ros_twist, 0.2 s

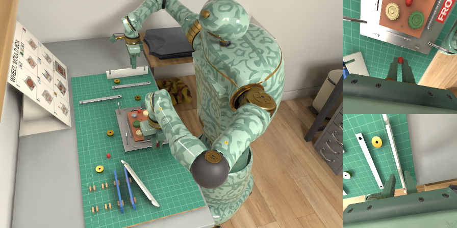R 392 -338 75, 0 0 -100, -1 -100 0, 24. L 407 151 58, 0 0 -100, -100 -6 0, 12. Base. Camera 598 775 867, -25 -67 -70, -95 29 6

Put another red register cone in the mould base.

right_twist: {linear: {x: 0.002, y: -0.001, z: -0.002}, angular: {x: 0.00, y: 0.00, z: 0.00}}
right_gripper: {position: 0.024}
left_twist: {linear: {x: 0.057, y: -0.209, z: -0.007}, angular: {x: -0.03, y: 0.02, z: -0.42}}
left_gripper: {position: 0.000}
cmd_vel: {linear: {x: 0.000, y: 0.000}, angular: {z: 0.00}}
